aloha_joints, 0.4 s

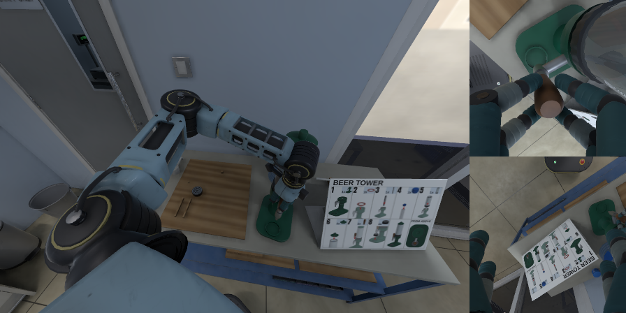R joints -13 147 51 88 -32 107 132, 364 -192 613, 0 0 -100, 0 100 0, 112, tips 19 -66 131, 19 66 131, -19 66 131, -19 -66 131. L joints 100 40 -106 115 -96 79 68, 441 122 242, 15 5 -99, 98 -15 14, 11, tips 18 14 130, 19 -13 130, -19 -12 130, -19 13 130. Torso joints 780. Base. Head 41 42. Camera 116 55 707, 55 49 -68, 66 -75 0
[1.750, 0.690, -1.851, 2.008, -1.678, 1.376, 1.179, 0.10, 0.018, 0.014, 0.130, 0.019, -0.013, 0.130, -0.019, -0.012, 0.130, -0.019, 0.013, 0.130, -0.219, 2.561, 0.889, 1.543, -0.559, 1.876, 2.297, 1.00, 0.019, -0.066, 0.131, 0.019, 0.066, 0.131, -0.019, 0.066, 0.131, -0.019, -0.066, 0.131, 0.780, 0.000, 0.000, 0.000, 0.723, 0.740]

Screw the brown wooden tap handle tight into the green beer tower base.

[1.714, 0.694, -1.814, 2.006, -1.694, 1.405, 2.199, 0.11, 0.019, 0.013, 0.131, 0.019, -0.012, 0.131, -0.019, -0.011, 0.131, -0.019, 0.011, 0.131, -0.219, 2.560, 0.888, 1.546, -0.560, 1.874, 2.298, 1.00, 0.019, -0.066, 0.131, 0.019, 0.066, 0.131, -0.019, 0.066, 0.131, -0.019, -0.066, 0.131, 0.781, 0.000, 0.000, 0.000, 0.721, 0.740]
